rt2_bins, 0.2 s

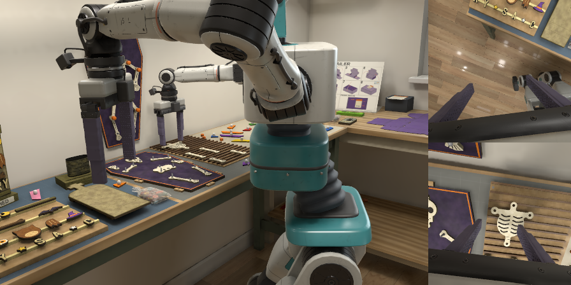R 513 -502 48, 0 0 -100, -52 -86 0, 86. L 360 362 237, 0 0 -100, 0 -100 0, 128. Base. Camera 31 1057 478, 19 -95 -27, -98 -18 -4

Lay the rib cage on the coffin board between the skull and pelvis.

0 121 112 122 128 128 128 83 128 128 128 128 128 128 0 128 128 128
